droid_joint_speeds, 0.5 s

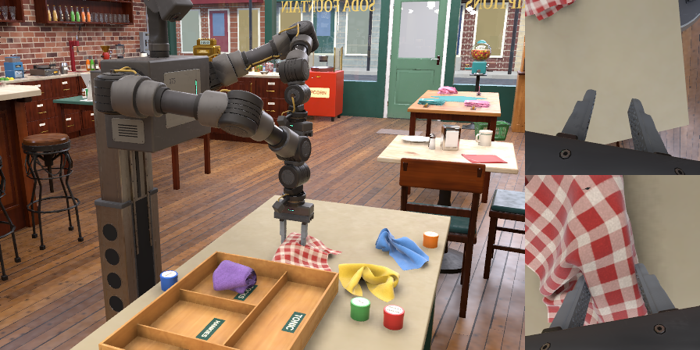R joints 87 0 -122 76 -58 4 78, 528 -47 48, 0 0 -100, -100 -1 0, 52. L joints 117 28 -122 124 -62 10 -118, 442 207 250, -1 0 -100, -87 49 1, 40. Torso joints 809. Base. Camera 1024 -1427 657, -38 88 -26, 92 40 0

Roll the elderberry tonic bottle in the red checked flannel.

[0.04, 0.06, -0.01, 0.51, 0.01, -0.71, 0.37, 0.67, 0.00, 0.00, 0.00, 0.00, 0.00, 0.00, 0.00, 0.64, 0.000, 0.000, 0.000, 0.000]
